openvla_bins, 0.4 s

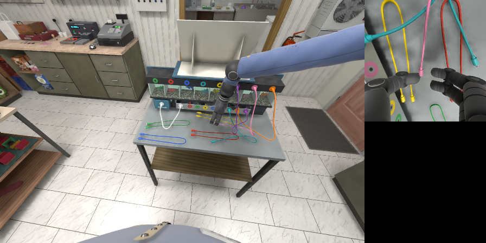R 215 -10 900, -9 65 75, -38 68 -63, 21, tips 0 -22 158, 15 21 160, -15 22 159. Base. Camera 706, 0 -68 -73

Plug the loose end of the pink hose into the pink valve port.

137 133 138 128 131 132 36 128 128 128 128 128 128 128 128 128 128 128 128
